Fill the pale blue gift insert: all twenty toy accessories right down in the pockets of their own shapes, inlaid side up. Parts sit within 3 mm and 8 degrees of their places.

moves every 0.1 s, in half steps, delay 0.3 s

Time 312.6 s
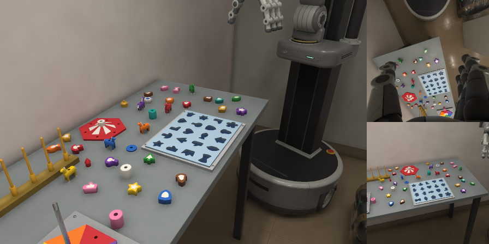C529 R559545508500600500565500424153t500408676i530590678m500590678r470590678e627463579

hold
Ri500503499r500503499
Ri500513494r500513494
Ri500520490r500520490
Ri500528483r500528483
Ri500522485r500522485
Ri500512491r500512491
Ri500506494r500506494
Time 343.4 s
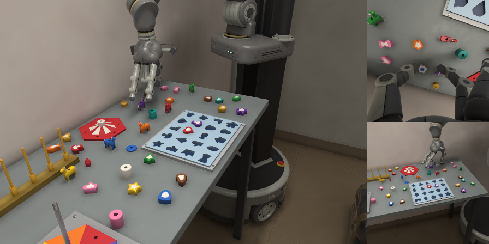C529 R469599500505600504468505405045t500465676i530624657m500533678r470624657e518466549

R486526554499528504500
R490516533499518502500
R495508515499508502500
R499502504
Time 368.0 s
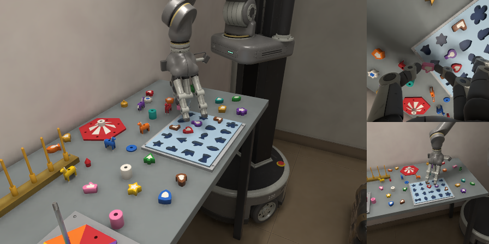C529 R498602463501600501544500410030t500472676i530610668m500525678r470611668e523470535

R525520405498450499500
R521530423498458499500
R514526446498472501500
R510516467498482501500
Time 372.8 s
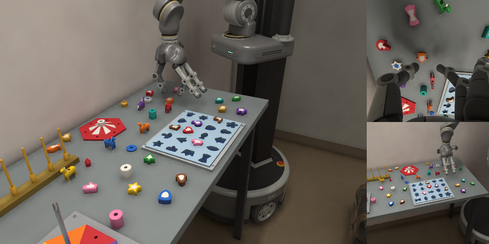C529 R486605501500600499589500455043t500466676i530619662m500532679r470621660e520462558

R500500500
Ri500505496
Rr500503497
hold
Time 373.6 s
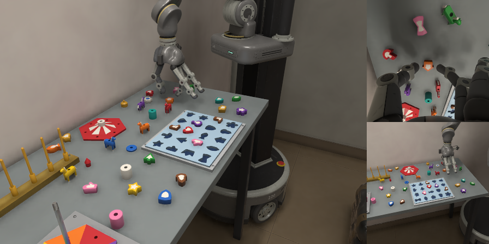C529 R485607506500600500589500455043t500466676i530620661m500532679r470619662e519462560

hold
R499512498500498500500t500506499m500494499
R499524496500496500500
R499528498t500506500m500494500
R501522498t500505500m500495500
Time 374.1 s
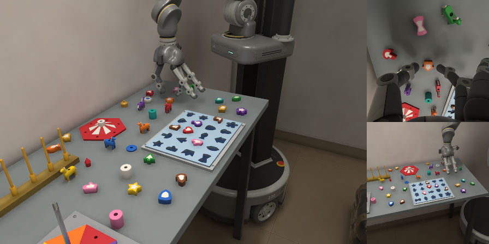C529 R485607506500600500589500455043t500466676i530623659m500532679r470619662e519462560

R502514501t500505500m500495500
R500508500t500505500m500495500
Rt500505500m500495500
R502498499500502500500t500501500m500499500
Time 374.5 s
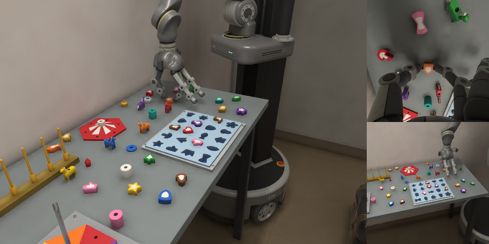C529 R485612506500600500590500457030t500472676i530623659m500526678r470619662e516464557

R514490490500510500500t500502499i500500499m500495498r500504496
R527482475500518500500i500498502r500502498
R543468455500530500500t500504499i500497503m500494498r500501500
R556460440500542500500i500498502m500495499r500500499
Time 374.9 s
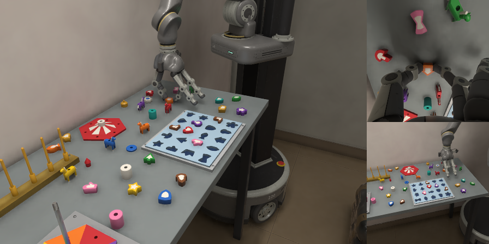C529 R485613505500600500590500456023t500476676i530623659m500522679r470619662e515465556

R566458426500552500500r500500499
R571466417500556500500i500498501r500496503
R570480408500560500500r500494504
R564494407501560498500
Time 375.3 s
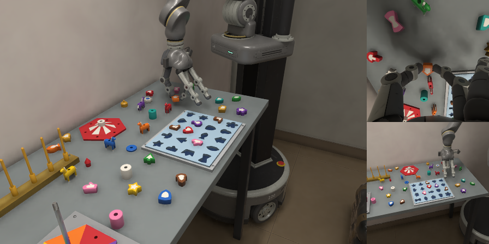C529 R493607496500600500578500437022t500476676i530619662m500521678r470618663e523462553

R559500403501560498500
R554500399500560500500
R550500398498560499500
R547500395498560499500
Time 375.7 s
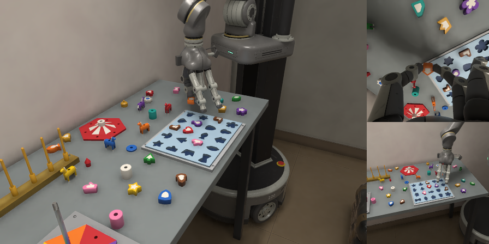C529 R507602480500600500548500412022t500476676i530613667m500522678r470613666e530463543

R538502395498560499500
R535508393498558501500
R527520404498552501500
R520530420498542499500
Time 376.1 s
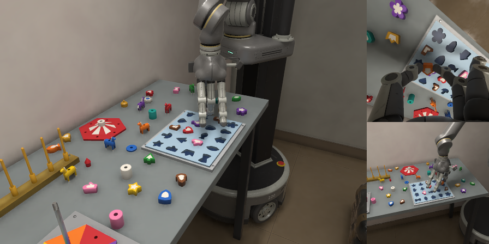C529 R520602454500600501498501400022t500476676i530611668m500522678r470611667e535470528

R511526445498530499500
R504516466498518501500
R501506484498508501500
R499502496
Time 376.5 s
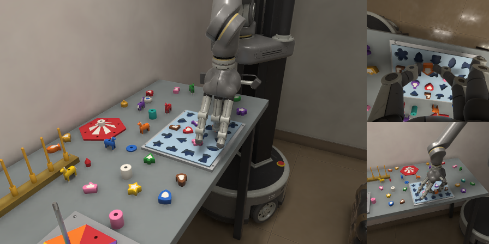C529 R526606433500600501459501409022t500476676i530611668m500522678r470611667e539481513

hold
hold
hold
hold
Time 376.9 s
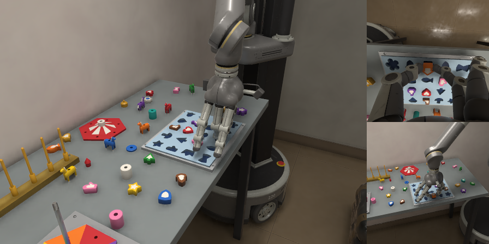C529 R527608428500600500451500413022t500476676i530611668m500522678r470611667e540485509

hold
R500502500500502500500
R500504500
R500506500
R500506500
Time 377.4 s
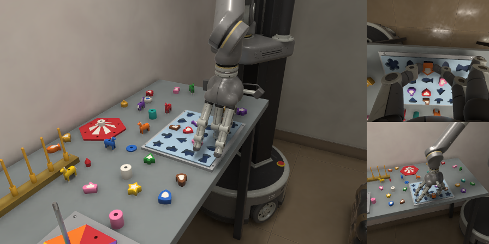C529 R527608428500600500451500413022t500476676i530611668m500522678r470611667e540484510

R500506500
R500506500
R500504500
hold
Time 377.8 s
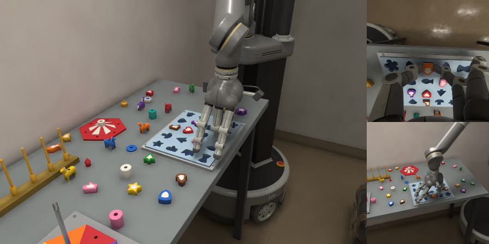C529 R527610428500600500451500413022t500476676i530611668m500522678r470611667e540485509

hold
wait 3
R499496502
R499492502
R500490500
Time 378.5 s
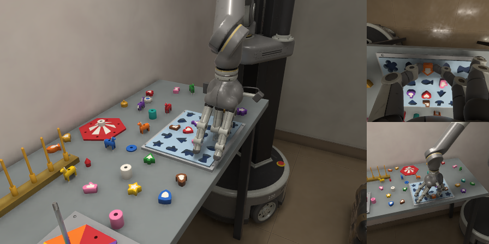C529 R527610428500600500451500413022t500476676i530611668m500522678r470611667e540485509

R500490500
R500492500
hold
R500500500
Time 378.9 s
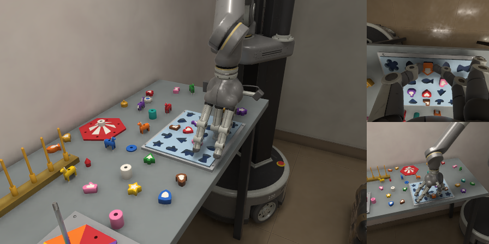C529 R527609428500600500451500413022t500476676i530611668m500522678r470611667e540485509

hold
hold
hold
hold
hold
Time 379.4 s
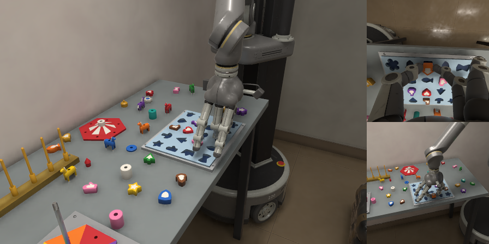C529 R527608428500600500451500413022t500476676i530611668m500522678r470611667e540484510

R500506500500502500500
R502510501500504500500
R502510501
R500508500
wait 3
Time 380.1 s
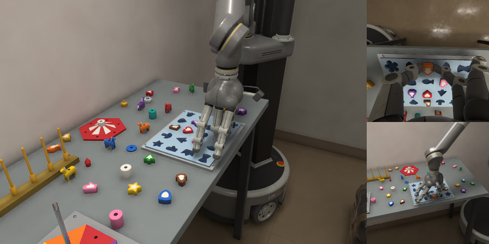C529 R527610428500600500449500414022t500476676i530611668m500522678r470611667e540485509

Rt500502499i500503498m500497499
R500498500t500499500i500501500m500499500
Rt500498500m500502500
R500496500t500497500m500503500
R500488500t500496500i500498501m500504500
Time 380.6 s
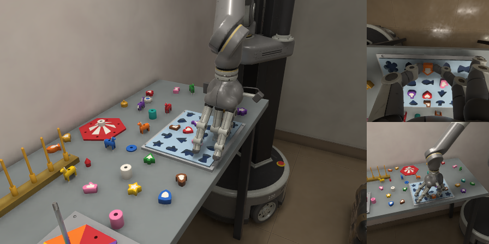C529 R527610428500600500449500414022t500476676i530611668m500522678r470611667e540486509

R499480504t500493500i500503498m500508500r500504498
R491468516500496500500t500489500i500509494m500511500r500509494
R481462530500490500500i500511492r500510493
R465470548500482500500i500508493r500508494
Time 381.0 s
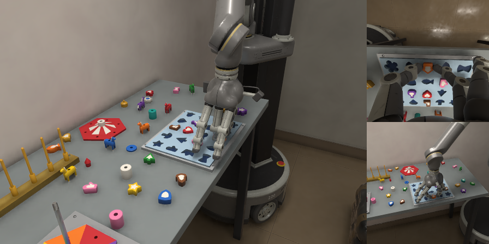C529 R527609428500600500449500414028t500473676i530611668m500524678r470611667e540485509

R452486567500476500500i500506495r500505495
R443496583501472498500
R438498592501470498500r500502498
R435500595502468501500i500501499r500505496
